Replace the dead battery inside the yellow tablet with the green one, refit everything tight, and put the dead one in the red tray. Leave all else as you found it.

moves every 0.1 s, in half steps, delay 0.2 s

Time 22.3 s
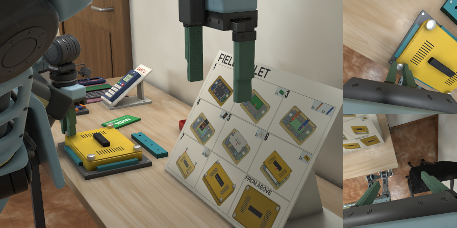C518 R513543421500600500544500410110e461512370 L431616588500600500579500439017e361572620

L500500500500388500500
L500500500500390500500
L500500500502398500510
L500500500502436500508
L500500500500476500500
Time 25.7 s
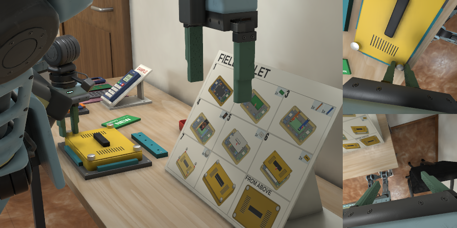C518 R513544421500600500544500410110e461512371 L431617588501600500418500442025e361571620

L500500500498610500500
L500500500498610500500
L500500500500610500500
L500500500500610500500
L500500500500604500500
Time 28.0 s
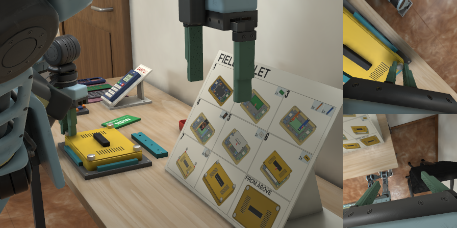C518 R513543421500600500544500410110e461512370 L431617588500600500411500546017e361572620

L500502500502390500500
L500502500500390500500
L500502500500390500500
L500502500500390500500
L500502500502390500500
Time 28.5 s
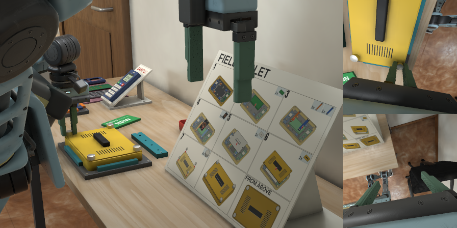C518 R513543421500600500544500410110e461512370 L431617588500600500414500448017e361572620

L498502500502388500500
L498502500502388500500e498496500
L498502500500390500500
L498502500500390500500
L498502500500390500500
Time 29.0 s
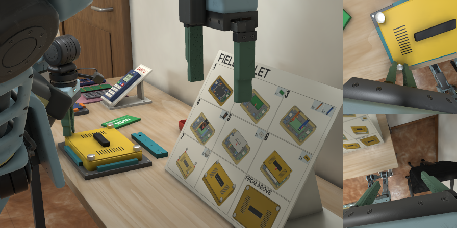C518 R513543421500600500544500410110e461512370 L431617588500600500500500400017e361572620

L500502500502390500500
L500502500502390500500
L500502500500390500500
L500502498500390500500e499492502
L500502498500390500500
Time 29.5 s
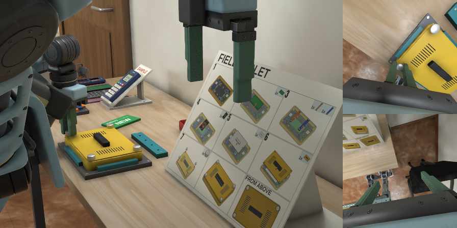C518 R513543421500600500544500410110e461512370 L431617588500600500585500447017e361572620

L500502498500390500500
L500502498500390500500
L500502498502396500510
L500502500502434500508
hold
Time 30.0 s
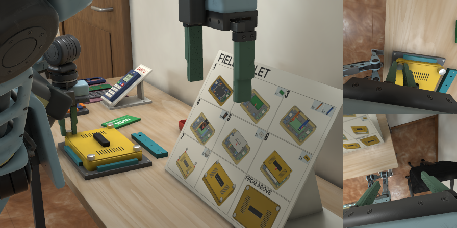C518 R513543421500600500544500410110e461512370 L430617588500600500585500553023e361571620

L500500500
L500500500500508500500
L500500500498546500500
L500500500498586500500
L500500500500606500500
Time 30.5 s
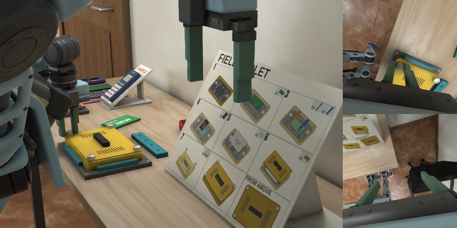C518 R513543421500600500544500410110e461512370 L431617588500600500587500550025e361571620

L500500500500610500500
L500500500500610500500
L500500500498610500500
L500500500498612500500
L500500500500610500500
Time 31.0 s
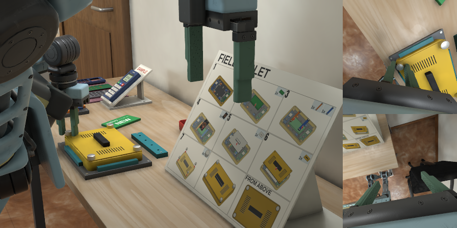C518 R513543421500600500544500410110e461512370 L431617588500600500593500463025e361572620

L500500500500610500500e500492502
L500500500500610500500
L500498502500610500500
L500500500500610502500
L500500500500612502500
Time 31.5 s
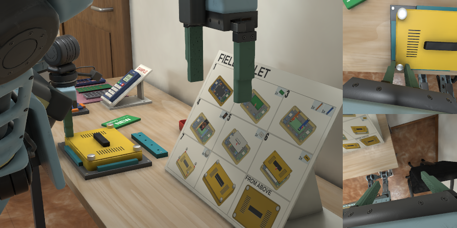C518 R513543421500600500544500410110e461512371 L431617588501600500517500401025e360571620

L500500500498610500500
L500500500498610500500
L500500500500610500500
L500500500500610500500
L500500500500610500500
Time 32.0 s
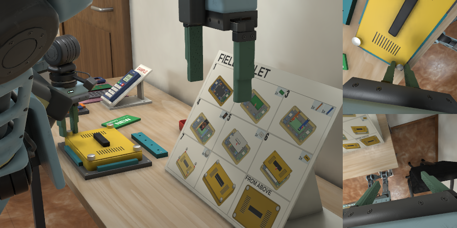C518 R513543421500600500544500410110e461512371 L431617588500600500425500434025e360571620

L500500500500610500500
L500500500500610500500
L500500500500610500500e500494500
L500500500498612500500
L500500500498612500500
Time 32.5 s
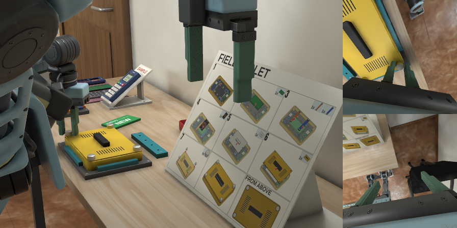C518 R513543421500600500544500410110e461512371 L431617588500600500404500530025e361572620

L500502500500602500500
L500500500500564500500
L500500500500524500500
hold
L500500500500500500485
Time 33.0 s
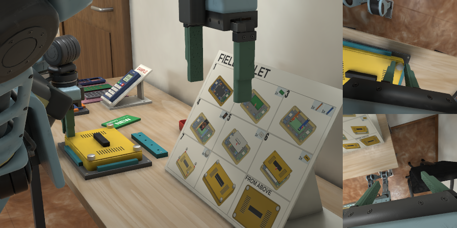C518 R513543421500600500544500410110e461512370 L431617588500600500455500589025e361572620

hold
hold
hold
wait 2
L500500500500454500500
L500500500502408500500
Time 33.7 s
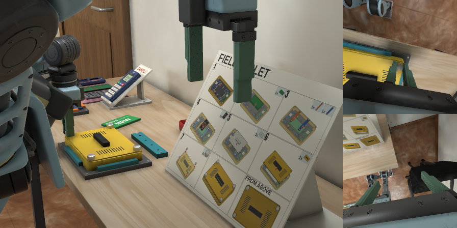C518 R513543421500600500544500410110e461512370 L431617588500600500455500589017e361572620

L500500500502392500500
L500500500502392500500
L500500500500390500500
L500500500500390500500
L500500500500390500500e500496500
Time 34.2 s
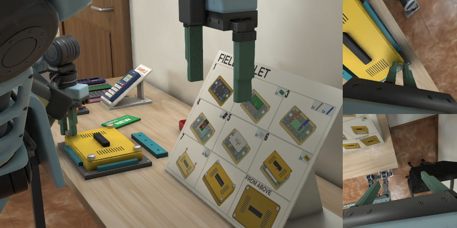C518 R513543421500600500544500410110e461512370 L431617588500600500404500527017e361572620

L500500500502388500500
L500500500502390500500
L500500500500390500500
L500500500500390500500
L500500500500388500500
